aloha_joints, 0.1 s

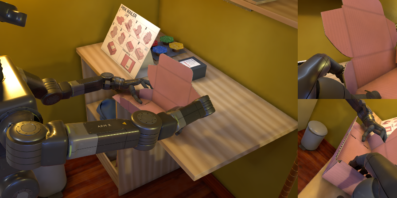R joints 79 11 -88 24 129 -78 -93, 593 -93 931, -1 9 -100, -13 99 9, 59, tips 15 22 124, 21 95 126, 5 98 125, -12 95 121, -27 93 108. L joints 38 19 -13 47 116 -50 -69, 645 178 917, 33 -75 -57, -71 20 -68, 39, tips 56 -11 119, 21 -57 126, 5 -73 126, -12 -106 122, -28 -104 102. Torso joints 357. Base. Camera -66 -849 1797, 47 67 -58, 83 -55 4
[0.667, 0.334, -0.235, 0.816, 2.020, -0.868, -1.205, 0.40, 0.056, -0.011, 0.119, 0.021, -0.057, 0.126, 0.005, -0.073, 0.126, -0.012, -0.106, 0.122, -0.028, -0.104, 0.102, 1.373, 0.185, -1.541, 0.418, 2.252, -1.361, -1.619, 0.62, 0.015, 0.022, 0.124, 0.021, 0.095, 0.126, 0.005, 0.098, 0.125, -0.012, 0.095, 0.121, -0.027, 0.093, 0.108, 0.357, 0.000, 0.000, 0.000]

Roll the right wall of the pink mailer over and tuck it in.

[0.661, 0.320, -0.224, 0.789, 2.020, -0.878, -1.272, 0.60, 0.039, 0.008, 0.121, 0.021, -0.055, 0.126, 0.006, -0.073, 0.126, -0.012, -0.107, 0.122, -0.028, -0.104, 0.102, 1.375, 0.176, -1.544, 0.397, 2.248, -1.369, -1.626, 0.57, 0.015, 0.024, 0.124, 0.021, 0.090, 0.126, 0.004, 0.096, 0.125, -0.012, 0.094, 0.121, -0.027, 0.093, 0.108, 0.357, 0.000, 0.000, 0.000]
